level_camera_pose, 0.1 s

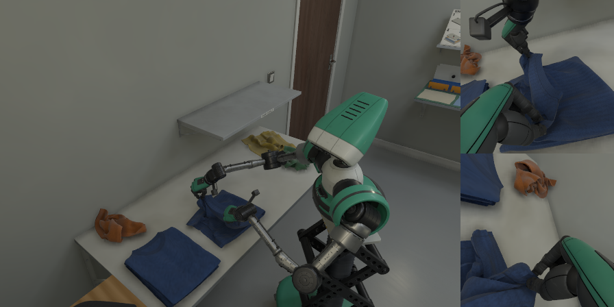R -173 1057 1284, 1 95 30, -100 0 1, 0, tips 16 38 125, 16 54 126, 6 45 63, -10 43 56, -22 42 51. L 12 1058 1125, 22 90 37, 83 2 -55, 0, tips 14 -39 125, 16 -54 126, 6 -45 63, -10 -43 56, -22 -42 51. Base. Camera 1170, -1 53 85, 100 2 0
R457764571501595530400500501000t500500500i500500500m500500500r500500500l500500500 L503764531522590537583502445000t500500500i500500500m500500500r500500500l500500500 B500500500

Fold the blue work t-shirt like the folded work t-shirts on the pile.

R459764573501595530400501501000t502529487i506471486m500500501l501500500 L505764533522590537583502445000t505470486i506530485l501501500 B506507500
